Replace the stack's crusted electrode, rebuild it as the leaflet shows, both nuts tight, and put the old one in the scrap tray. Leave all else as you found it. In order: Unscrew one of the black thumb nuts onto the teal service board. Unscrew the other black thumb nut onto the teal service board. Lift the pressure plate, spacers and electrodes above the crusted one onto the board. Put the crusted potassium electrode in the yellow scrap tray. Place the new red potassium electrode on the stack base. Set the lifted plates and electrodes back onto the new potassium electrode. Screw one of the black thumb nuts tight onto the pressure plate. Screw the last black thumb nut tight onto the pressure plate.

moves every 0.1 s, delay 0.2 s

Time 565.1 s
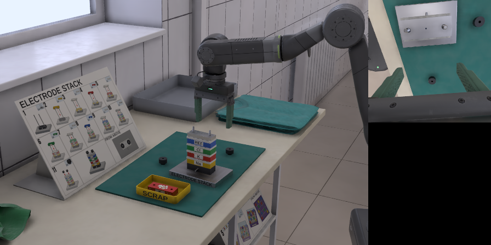C521 R521649642500600500415500553094e599565598

R524527536
R521530532500501501500
R515529522
R508524510501500500500
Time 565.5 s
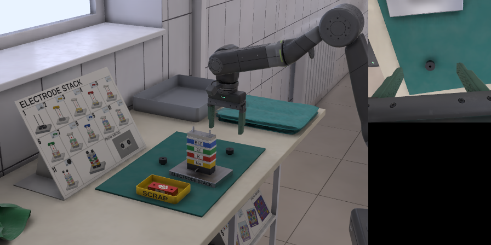C521 R531660657500600500415500553094e600566606

R503515502
R501506499
hold
hold
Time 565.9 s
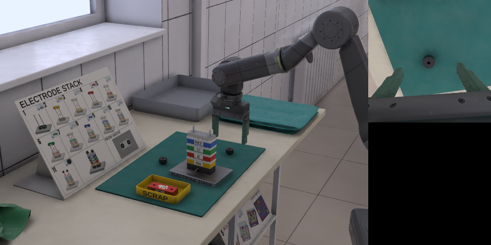C521 R534670663500600500415500553094e597568610

hold
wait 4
R501508498500500500460
R501517498500500500460
R501518499500500500460
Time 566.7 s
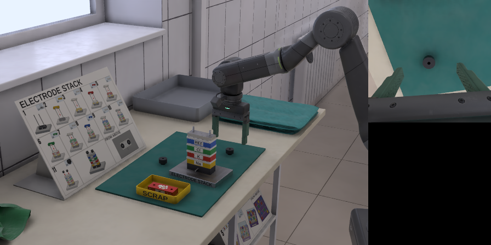C521 R534671663500600500416500554094e597568610

R501515499500500500460
R501512499500500500472
R501510499
hold
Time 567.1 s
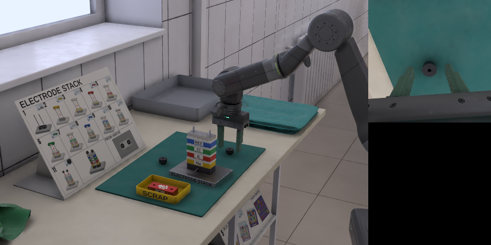C521 R534679663500600500416500553054e594570612

R501501499
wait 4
R501499500500500500494
hold
hold
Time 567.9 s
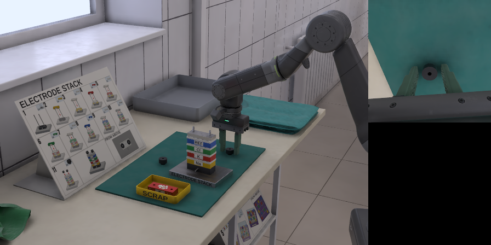C521 R535681662500600500415500553040e593571612

hold
R500499499500500500494
hold
R501499499500500500494
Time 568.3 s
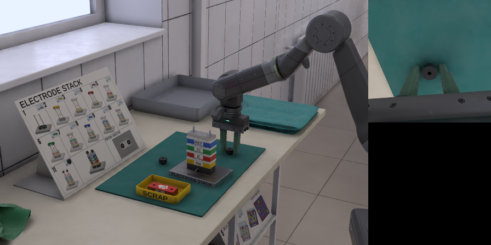C521 R535681663500600500416500553034e593571612

hold
R501499499500500500494
hold
R500494499
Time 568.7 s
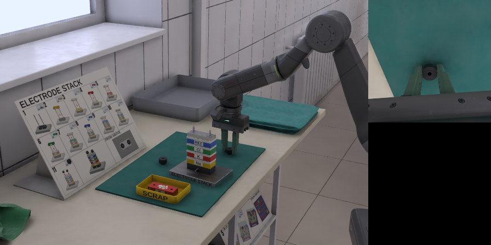C521 R535681663500600500416500553025e593571612

R500483498500499500500
R498473492500491500500
R493466482500479501500
R489464473500470500500
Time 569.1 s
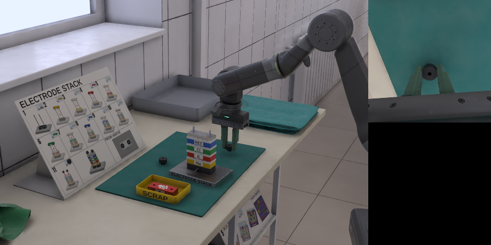C521 R534676662500600500414500551024e594570612

R488465468500464500500
R487466467500462500500
R487466467500462500500
R486466467500461500500
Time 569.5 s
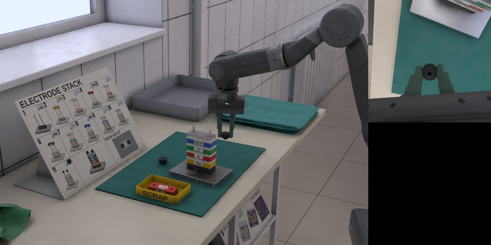C521 R529661650500600500400500506024e599566604

R486467467500461500500
R487467467500461500500
R487468467499461500500
R487476468499462500500
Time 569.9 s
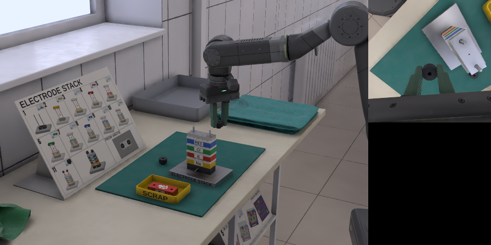C521 R523646636500600501414501448024e602563597

R488488469499464500500
R491501477500474500500
R496511490500488501500
R500512498
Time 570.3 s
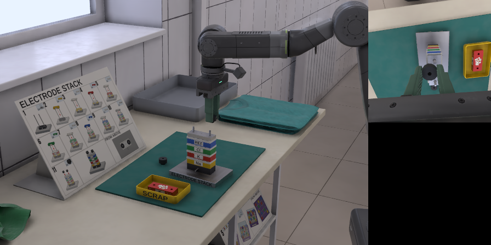C521 R518638623501600500450500413024e603562591

hold
hold
hold
hold
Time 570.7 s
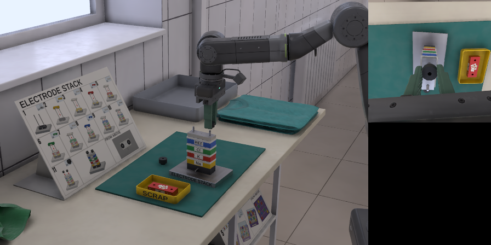C521 R516642621500600500460500408024e602562591

hold
R502500500
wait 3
R500502500
R500506501
R501507501
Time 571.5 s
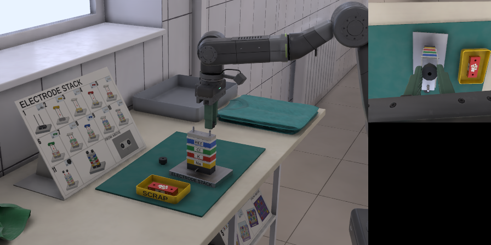C521 R517642621500600500460500409024e602562591

R501505500
R501503499
hold
hold
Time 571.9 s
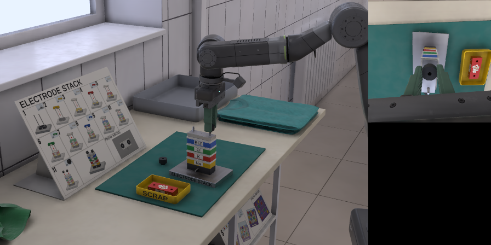C521 R516645621500600500460500409024e601563591

hold
R501501500
R502503500
R502503500
R501502500500503500500
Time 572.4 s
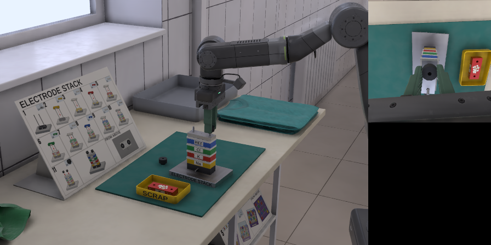C521 R516645621500600500460500409024e601563591

R501500500500519500500
R501500500500536500500
R501500500500547500500
R501500500500553500500
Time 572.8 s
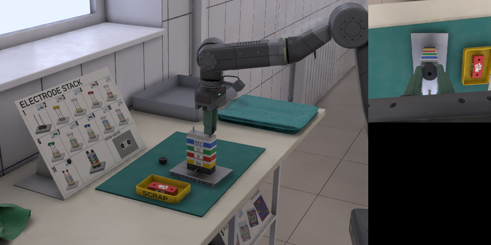C521 R516647621500600500449500414024e601563591

R501500501500555500500
R501500501500556500500
R501500501500556500500
R501500501500555500500
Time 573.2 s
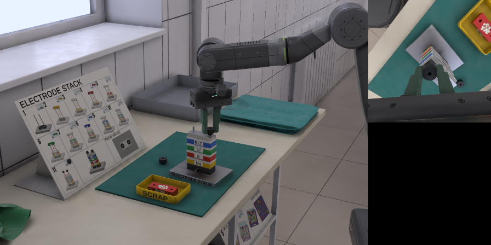C521 R516647621500600500403500474024e601563591

R501500501500555500500
R501500501500556500500
R502500501500556500500
R502500501500555500500
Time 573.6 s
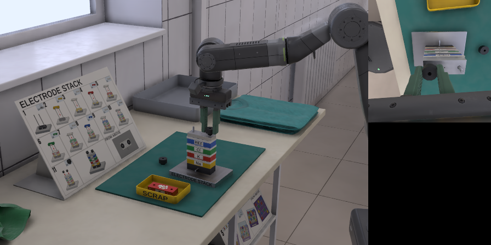C521 R516647621500600500417500556024e600563591

R502500501500555500500
R502500501500556500500
R502500500500556500500
R502500500500555500500
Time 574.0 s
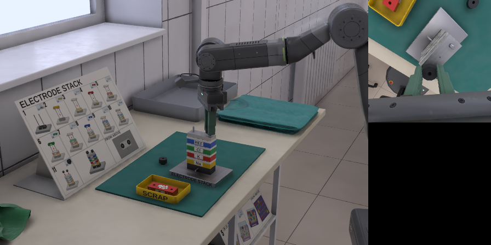C521 R516647621500600500487500599024e600563591

R502500500500555500500
R502500500500555500500
R502500500500555500500
R501500500500556500500
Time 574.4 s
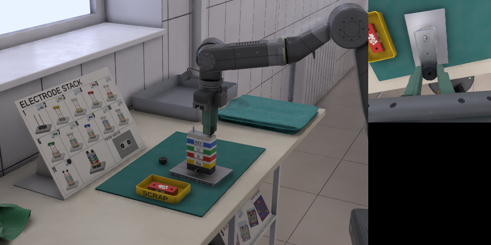C521 R516647621500600500566500575024e600563591

R501500500500556500500
R501500500500555500500
R501500500500555500500
R501500500500556500500
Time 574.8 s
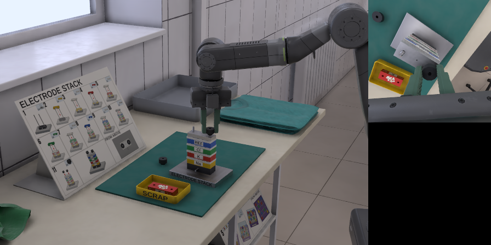C521 R516647621500600500599500511024e600563591

R501500500500556500500
R501500500500554500500
R501500500500550500500
R501500500500544500500
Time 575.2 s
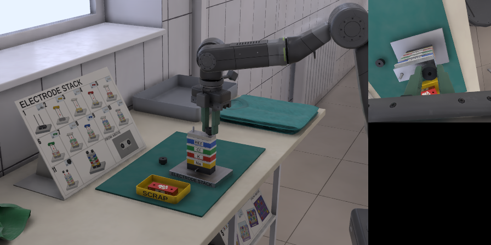C521 R516647621500600500574500433024e600563591

R500500500500526500500
R500500500500509500500
hold
hold
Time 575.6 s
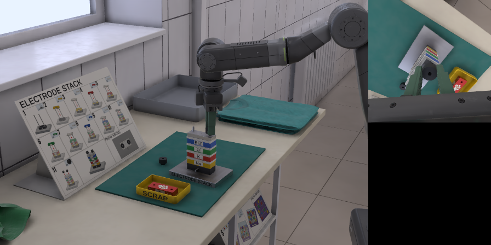C521 R516647621500600500511500401024e600563591

R500500500500499500510
R500500500500499500509
hold
R501500500
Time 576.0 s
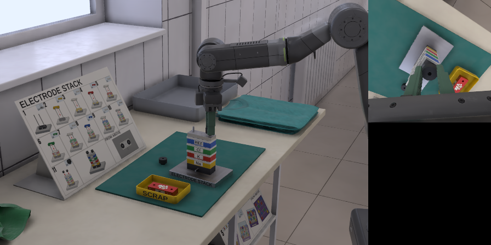C521 R516647621500600500510500400025e600563591

R502499500500497500500
R501499500500481500500
R501499500500462500500
R501499500500450500500
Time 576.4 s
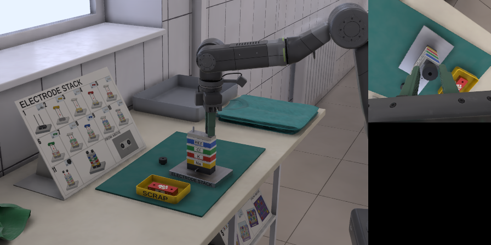C521 R516647621500600500516500401033e600563591

R501499499500445500500
R501499499500444500500
R501499500500443500500
R501499500500443500500
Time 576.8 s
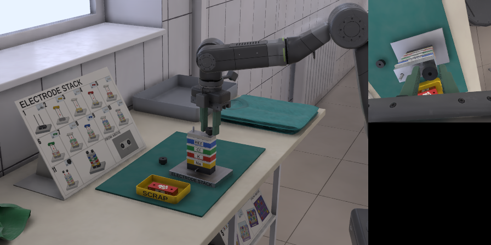C521 R516647621500600500580500440033e600563591

R501499500500443500500
R501499500500443500500
R501499500500443500500
R501499499500443500500
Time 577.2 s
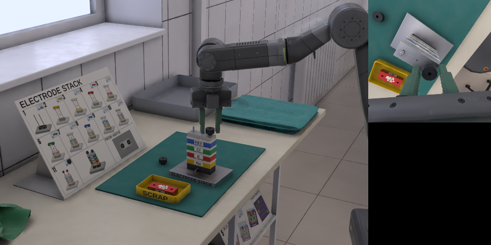C521 R516647621500600500597500522033e600563591

R501499499500443500500
R501499500500443500500
R501499500500443500500
R501499500500443500500
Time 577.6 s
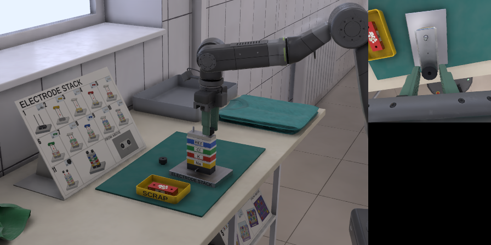C521 R516647621500600500545500589033e601563591

R501499500500443500500
R501500500500443500500
R501500500500443500500
R501499500500443500500
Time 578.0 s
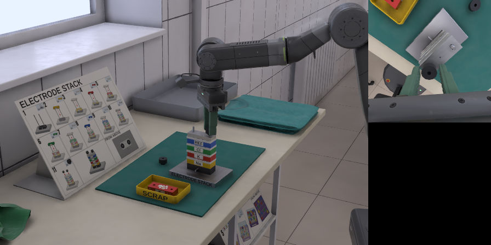C521 R516647621500600500461500592033e601563591

R501499500501443500500
R501499499501443500500
R501499499500443500500
R501499500500443500500
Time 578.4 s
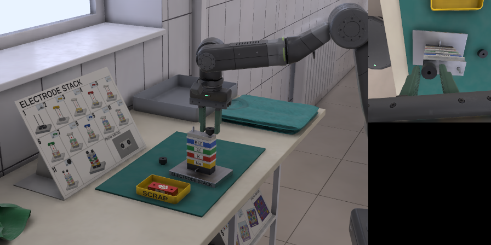C521 R516647621500600500404500529033e600563591

R501500500500444500500
R501500499500448500500
R501499500500455500500
R501499500500473500500
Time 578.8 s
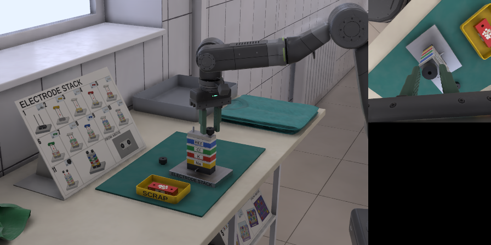C521 R516647621500600500415500447033e600563591

hold
hold
hold
R501499500500500501494
